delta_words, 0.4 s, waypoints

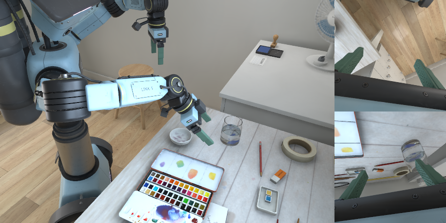R 140 545 659, 64 77 1, 6 -6 100, 103. L -39 430 997, 0 100 0, -27 0 96, 110. Camera 664, 0 58 81, 100 -1 0

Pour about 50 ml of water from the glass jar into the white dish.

R right 49 down 15 away 73 tipnear 4 ccw 5 tipright 5 open 1 L right 0
